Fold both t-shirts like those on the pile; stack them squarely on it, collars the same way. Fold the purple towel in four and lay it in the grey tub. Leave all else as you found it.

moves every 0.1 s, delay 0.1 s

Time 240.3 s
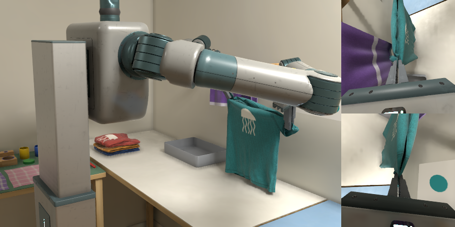C512 R614583602518586547580459544004e593532486 L569566672551586498427541445005e458522708

R499499499
hold
hold
hold
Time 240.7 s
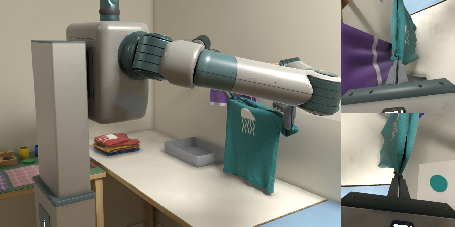C512 R614584602519586547580459544004e593532486 L569566672551586498427541445005e458522708

hold
L499499499
hold
hold
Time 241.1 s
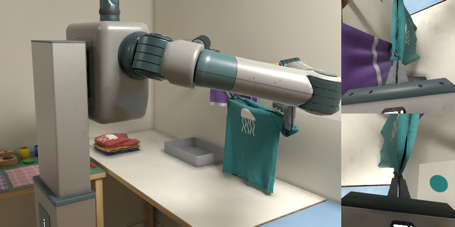C512 R614584602519586547580459544004e593532486 L569566672551586498427541445005e458522708

hold
hold
hold
hold
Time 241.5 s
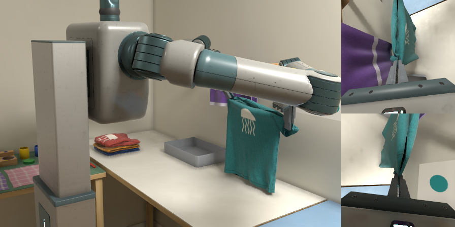C512 R614584602519586547580459544004e593532486 L569566671551586498427541445005e458523708

hold
hold
hold
hold
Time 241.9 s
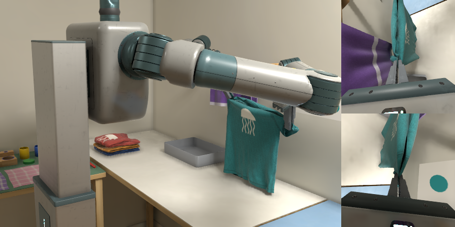C512 R614584602519586547580459544004e593532486 L569566671551586498427541445005e458523708

hold
hold
R496502498e500500499 L496502498
R493507496e500500499 L493507496
R489513493499500500500e499503497 L489513494501499501500
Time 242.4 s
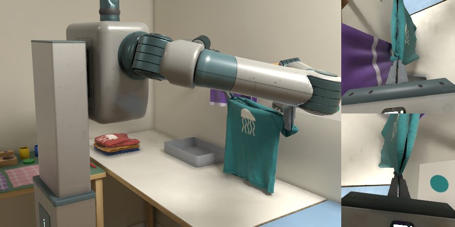C512 R614584602519586547580459544004e593532486 L568567671551586498427541445005e458523708

R486517491498500500500 L486516492501499502500
R484519489 L484518490
R483519489498500500500 L482519489501500502500
R482518488 L481518489501500502500
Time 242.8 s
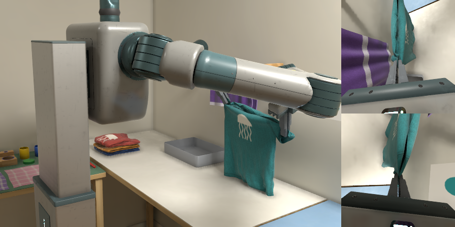C512 R609590599519587546580459545004e592534484 L564572668549587499427541445005e457525708

R481518488498500501500 L481517488500500503500
R480517487498500501500 L481517488
R480516487498500502500 L480516487499500503500
R479516487498500502500 L479516487499500503500
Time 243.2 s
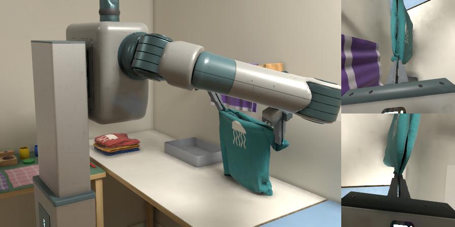C512 R603597595518588544580461546004e591537481 L558579664547588499426539445005e454528709

R480515487498500502500 L479515487499500503500
R479515486 L479515487e493505501
R480515486498499502500 L479516487499501502500
R480515486 L479516487499501503500
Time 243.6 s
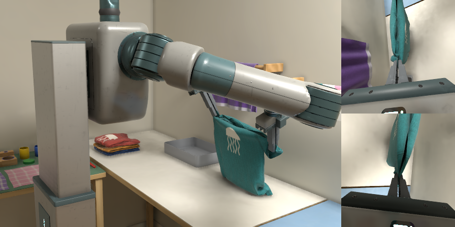C512 R596602591516589542581464546004e589539478 L551585660544590498425536444005e451531709

R480516487498499502500 L480516487
R480516487 L481516488499500502500
R481516488499500501500 L481516487499500502500
R481517487 L481516488
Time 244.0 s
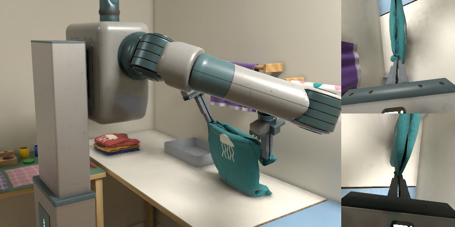C512 R589608586514591540581466548004e587542475 L544591656542591497424533444005e449533709

R481517488 L481515488499500502500
R480517487499500501500 L481516488
R480516488 L481516487499501502500
R480517487 L481517488
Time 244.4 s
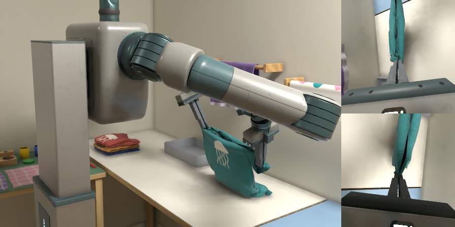C512 R583614582513591539581467548004e585545472 L538596651540591496423531444005e446537709

R481517488 L481517488499501502500
R481517487500500501500 L481517488499500502500
R482516488 L481516488499500502500
R483516488 L480517488
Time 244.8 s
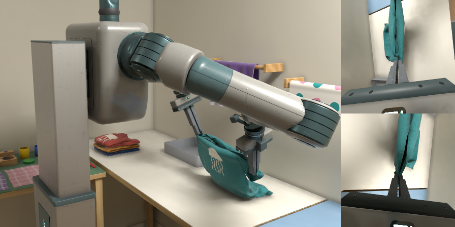C512 R577621578512591539582468548004e583548469 L532603647538592494422529444005e444541708

R483515489 L481517488499500501500
R483515489 L481518488
R484515490500500499500 L482517488
R484515490e495507495 L481518488
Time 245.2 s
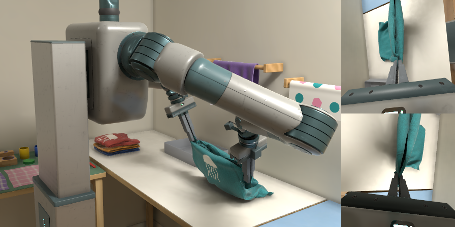C512 R571626574512591539582469548004e581552466 L526609643537593493422527444005e441545708

R485514490501500498500 L481518488
R486514491 L481518489
R486514490501500498500 L482517488
R486513491 L482517488
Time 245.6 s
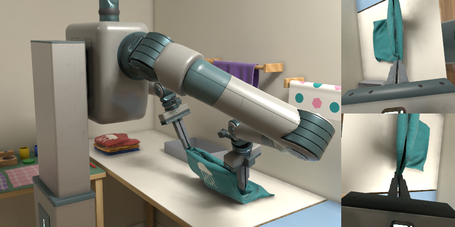C512 R566632571514591540581467548004e578554464 L519615639537593493422527444005e438550707

R486513491501500498500 L482518488e495511496
R487512491 L481518488
R487512491502500498500 L482518489
R488511492 L481517488
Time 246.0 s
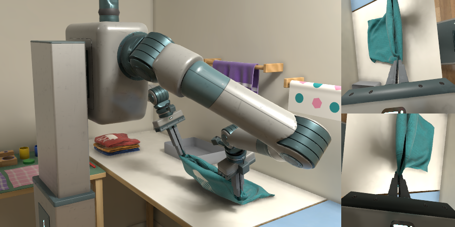C512 R562637568516590540581465548004e575558461 L513622635537593493422527444005e435554705

R487511492502501498500 L481517488
R488510492502501497500 L482517488501500499500
R488509492502501497500 L482517489502500497500
R489508493503500496500 L482516489503499496500
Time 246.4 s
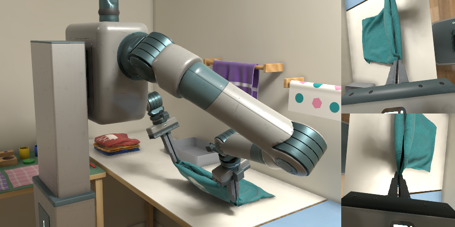C512 R558641565518589542580462546004e572561459 L507628631538592494422528444005e431559703

R489508493503500496500 L482516489503499496500
R489508493503501495500 L482516488503499496500
R490508493503501496500 L482516489503499496500
R490507494503501496500 L482516489503500496500
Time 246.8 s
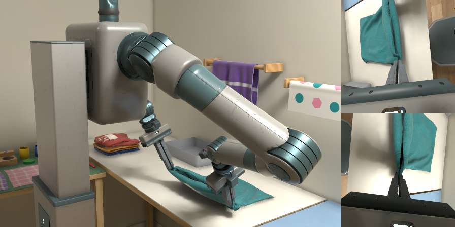C512 R554644563523586545578456544004e568565456 L501634627542591497424534444005e427566700

R490506494503500496500 L482516489503499495500
R490506493503501495500 L482515488503499495500
R489506493503501495500 L481515488503499495500
R489506493504501495500 L482515488504499495500
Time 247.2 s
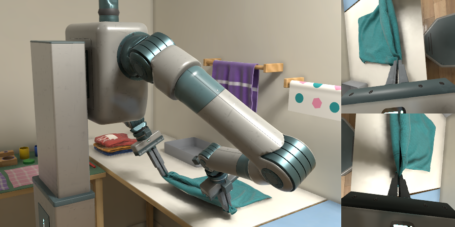C512 R551646561527583548576451542004e564568453 L495640623547588501427540445005e420573696

R490505494504501495500 L482515489504499494500
R490505494504501494500 L483514489505499492500e481517485
R490504494504501494500 L484513490506499491500
R490503494504501493500 L484512490506499490500
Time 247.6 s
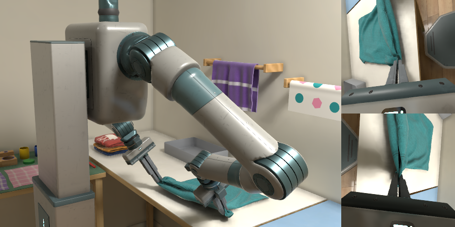C512 R547648559533579551574445539004e559571450 L489645620554584506431548446005e414579690

R491503494504501494500 L485511490506498491500
R493502494504501495500 L487508492505499492500
R495501495503500496500 L490506494504499494500
R497500497502500497500 L494503497
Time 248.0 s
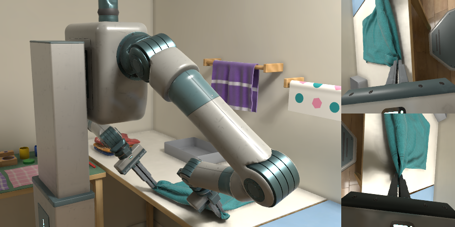C512 R544650557539575554570438535004e554575448 L485649616562577512437559449005e407585684

hold
hold
hold
hold
hold
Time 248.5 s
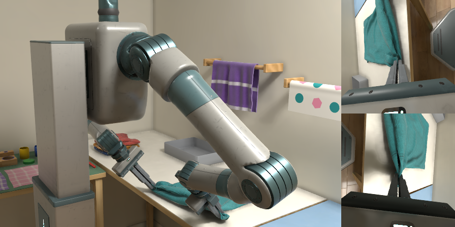C512 R544650557540573555569436535004e553575447 L484650616564576513438560450005e405586683

hold
R499501499500500500510
R500502500500500500516
R500503500
R499503500500500500510e502500503
R499503500
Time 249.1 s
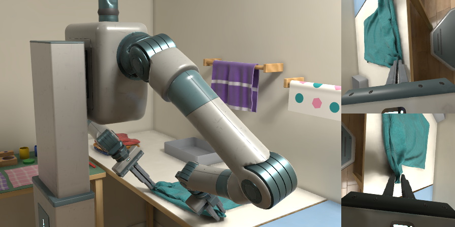C512 R544650556540573555569436535020e553575447 L484650616564576513438560450005e405586683

R499503500
hold
hold
hold
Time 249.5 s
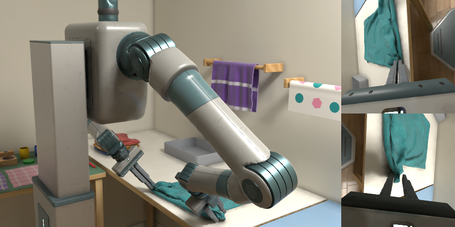C512 R544651556540573555569436535029e553575447 L484650616564576513438560450005e405586683

R499498497497500502503
R498494494494500504505
R497488491490501507500
R495482492487501509500
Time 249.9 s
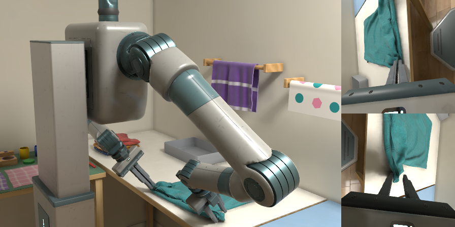C512 R544650555538577552571440537034e554575448 L484650616564576513438560450005e405586683

R495479495484501511500
R494478501483500511500
R493478509483500512500
R490478516483500512500
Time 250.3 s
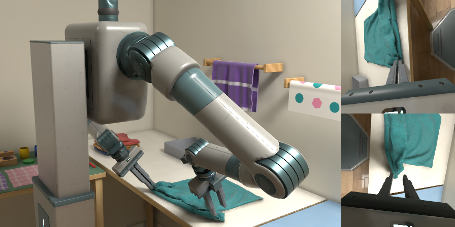C512 R543644554528589536578457546034e561572453 L484650616564576513438560450005e405586683

R487477522483500512500
R484476526484499511500e527508572
R482473529486499510500e522507574
R482472531488500509500e517505574
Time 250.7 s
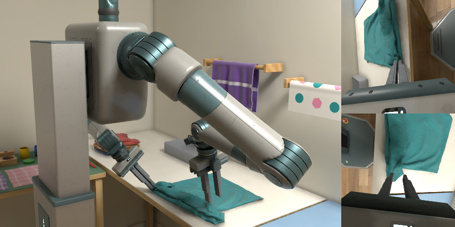C512 R538636562515597519582477552034e570575473 L484650616564576513438560450005e405586683

R481472534490500508500e514501573
R480473536491500507500e518489575 L499499500500500499500
R480473537492500506500e521477575
R481474536493500505500e521467572
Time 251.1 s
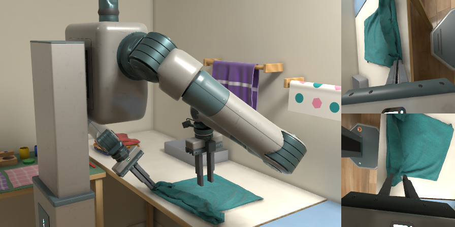C512 R532627574505600507584492554034e576575498 L484650616564576513439561450005e405586683

R483479530495500504500e517466559 L499500499
R487484523496500503500e513470544
R492490512e507481526
Re504490511
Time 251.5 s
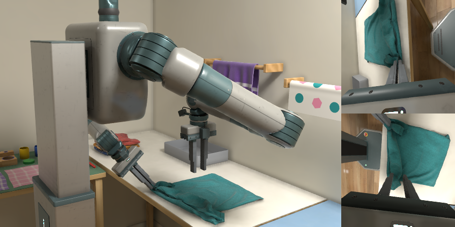C512 R527620584501600500584499555034e582564520 L484650616564575513439561449005e404586683

R498498500500500501500
hold
hold
R500504493501501499500
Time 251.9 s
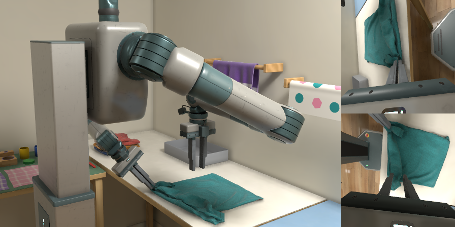C512 R526619585500600500584500555034e583562523 L484650616564575513439561449005e404586683

R499509487502501498497
R498517478503502496500
R497522472504503495500
R496526469504504494500
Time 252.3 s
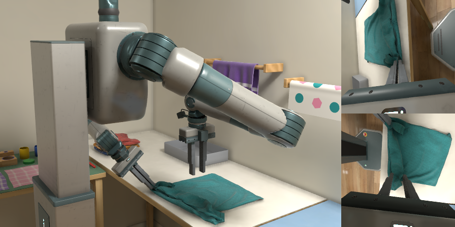C512 R526623580503600502585496553034e583564520 L484650616564575513439561449005e404586683

R495528470505504493500
R494530472506504492500
R493532474507504490495
R492532476508505489500
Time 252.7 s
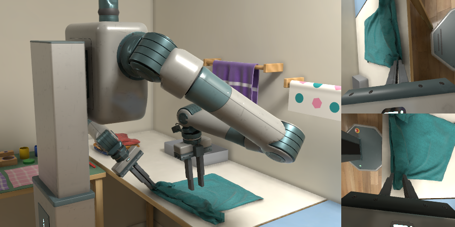C512 R524633570512599508586486548026e579571509 L484650616564575513439561449005e404586683

R491531479509505488500
R492527483509504490500
R493521488507503492500
R496512494504502495500
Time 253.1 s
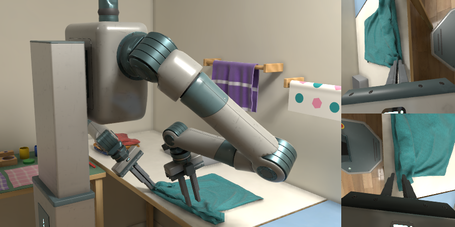C512 R522644563525595517586470541026e571581500 L484650616564575513439561449005e404586683

hold
hold
hold
hold
R501504500
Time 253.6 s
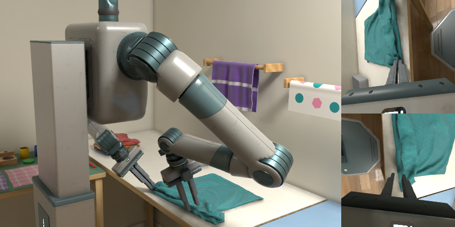C512 R521646563528594519586466539026e569585498 L484650616564575513439561449005e404586683

R502508501
R503512501
R503513502
R503513502
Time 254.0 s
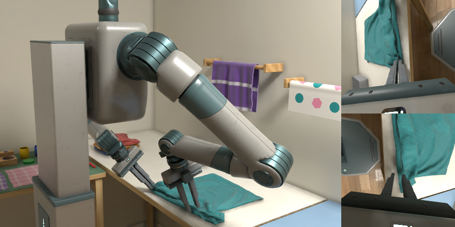C512 R522648563528594519586466539026e568585498 L484650616564575513439561449005e404586683

R503512502e501498500
R502508500e502498500
R501504500
hold
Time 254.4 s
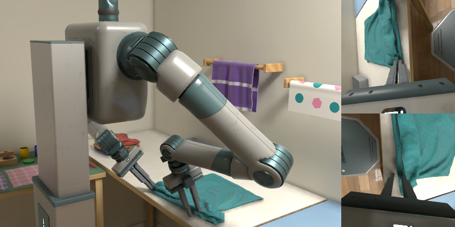C512 R523653564529594519586466539026e568584497 L484650616564575513439561449005e404586683

hold
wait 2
R500501499
hold
R500502500
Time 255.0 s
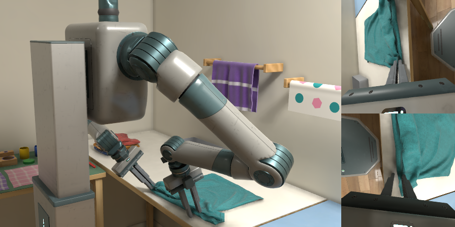C512 R523653564528594519586466539026e569584497 L484650616564575513439561449005e404586683

R500502500500500500495
R501502501
R501502501500500500496
R502501501
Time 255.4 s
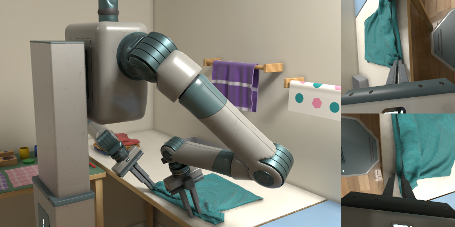C512 R523654564528594518586466539017e569584497 L484650616564575513439561449005e404586683

R502500501501500500496
hold
R501500500501500499496
R501500500
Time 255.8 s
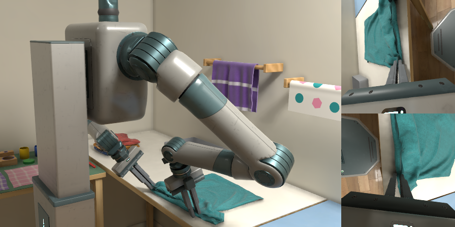C512 R524654565528594519586466539009e569584497 L484650616564575513439561449005e404586683

R501500500500500500497
R502501501
hold
R502502501
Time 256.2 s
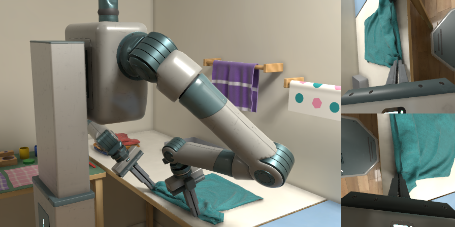C512 R525655565528594519586466539003e569584497 L484650616564575513439561449005e404586683

hold
hold
hold
hold
R501496499502498499500 L500497500
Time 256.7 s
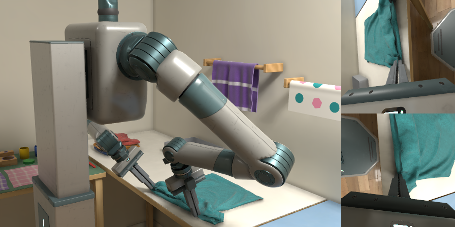C512 R525655565528594519586467539003e569584497 L484650616564575513439561449005e404586683

R500490498505497498500 L500496501
R497486495508495496500 L499495501501500501500
R495486494510494495500 L499495501
R494488493512493493500 L499495501
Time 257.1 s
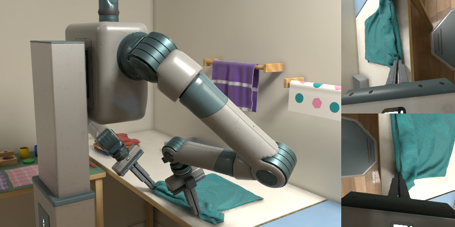C512 R525652564530592525583462541003e570583494 L484649617564576513438561450005e404586683

R494489492513493492500 L499495502
R493491492513493492500 L500496502
R494493492512493493500 L500496502
R495496494509495495500
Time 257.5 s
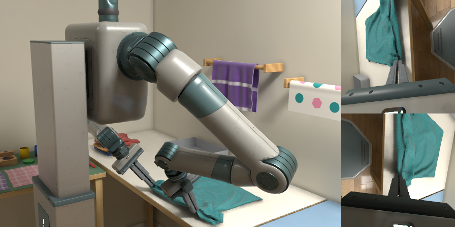C512 R523648562535584541576449541003e567583486 L484647617564576513438561450005e404585684

hold
R499499499
hold
hold
hold
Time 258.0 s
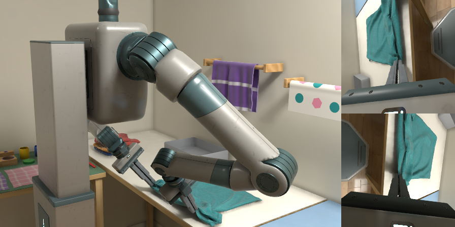C512 R522648561536580547573444540003e566583481 L484647618564576513438561450005e404585684

hold
L499500499
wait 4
L500499499
R499495499e502495504 L500495499e502495501
R499488499e502488504 L500488499e502488501
R499479500e502479503 L499480499e501479501
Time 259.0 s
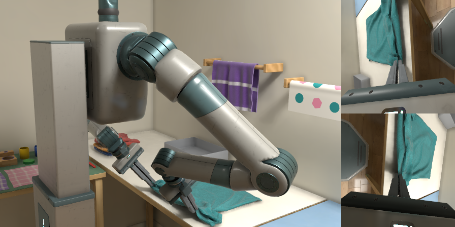C512 R522647561536580547573444540003e566583481 L484647617564576513438561450005e404585684

R500472500e501474501 L499472499e500474501
R500466500e501472500 L499466499e500472501
R500468499e501473500 L499468500e500472501
R499471499e500474500 L499472500e500473501
